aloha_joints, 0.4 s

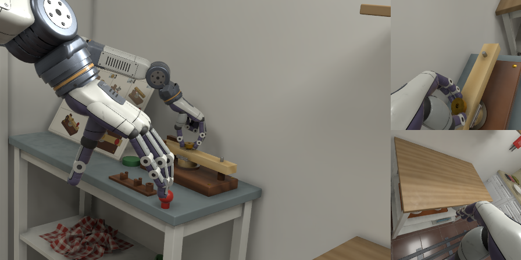R joints -31 118 30 128 -109 52 -112, 488 -282 1161, 0 0 -100, 100 0 0, 96, tips 15 -12 123, 21 106 124, 4 106 125, -13 107 122, -28 104 102. L joints 62 71 -76 70 81 -39 8, 597 574 983, 0 0 -100, -99 -14 0, 23, tips 15 -27 124, 24 -65 125, 6 -65 125, -10 -41 57, -21 -41 52. Torso joints 812. Base. Camera 562 -963 1409, 3 97 -24, 100 -1 8
[1.090, 1.248, -1.324, 1.215, 1.416, -0.685, 0.146, 0.24, 0.015, -0.027, 0.124, 0.024, -0.065, 0.125, 0.006, -0.065, 0.125, -0.010, -0.041, 0.057, -0.021, -0.041, 0.052, -0.546, 2.064, 0.524, 2.237, -1.904, 0.911, -1.962, 1.00, 0.015, -0.012, 0.123, 0.021, 0.106, 0.124, 0.004, 0.106, 0.125, -0.013, 0.107, 0.122, -0.028, 0.104, 0.102, 0.812, 0.000, 0.000, 0.000]

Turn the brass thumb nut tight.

[1.045, 1.129, -1.149, 0.881, 1.946, -0.933, -0.917, 0.09, 0.016, -0.045, 0.118, 0.023, -0.057, 0.122, 0.006, -0.058, 0.122, -0.011, -0.042, 0.057, -0.022, -0.042, 0.051, -0.548, 2.067, 0.524, 2.235, -1.904, 0.910, -1.962, 1.00, 0.015, -0.012, 0.123, 0.021, 0.106, 0.124, 0.004, 0.106, 0.125, -0.013, 0.107, 0.122, -0.028, 0.104, 0.102, 0.812, 0.000, 0.000, 0.001]
